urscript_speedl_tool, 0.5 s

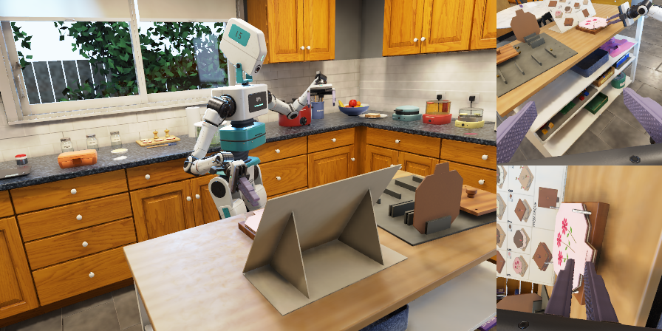R -3 469 1164, 45 42 -79, -20 91 37, 15. L 406 222 1961, -17 50 -85, -98 3 21, 128. Base. Camera 535, -2 28 96, 100 6 0

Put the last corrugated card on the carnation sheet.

speedl(in_tool([0.109, -0.129, -0.076, -0.23, 0.14, 0.14]), a=5) # right
rq_move(191) # right
speedl(in_tool([0.000, 0.000, 0.000, 0.00, 0.00, 0.00]), a=5) # left
rq_move(0) # left
set_base([0.000, 0.000, 0.000])
